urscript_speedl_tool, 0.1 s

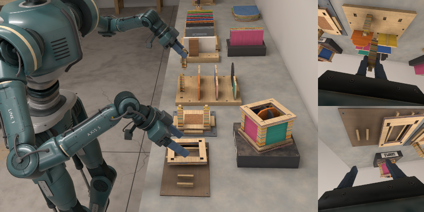R 26 628 838, 68 73 9, -13 0 99, 82. L 73 592 1422, 67 72 -17, 25 0 97, 19. Base. Camera 758, -3 51 86, 100 6 0

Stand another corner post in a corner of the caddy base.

speedl(in_tool([0.000, 0.000, 0.000, 0.00, 0.00, 0.00]), a=5) # right
rq_move(65) # right
speedl(in_tool([-0.079, -0.094, 0.019, 0.49, 0.02, 0.47]), a=5) # left
rq_move(254) # left
set_base([0.000, 0.000, 0.00])
